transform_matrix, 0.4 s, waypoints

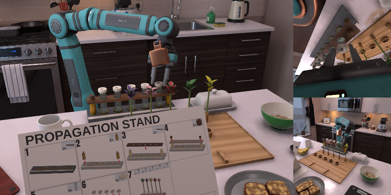R 385 296 130, 33 -21 -92, 53 85 0, 42. Camera 1488 79 582, -90 14 -42, 15 99 -1
matrix: -0.780 0.533 0.328 0.385 0.490 0.846 -0.211 0.296 -0.390 -0.004 -0.921 0.130; gripper: 0.042

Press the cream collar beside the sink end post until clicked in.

matrix: -0.780 0.533 0.329 0.385 0.490 0.846 -0.210 0.297 -0.390 -0.002 -0.921 0.148; gripper: 0.041
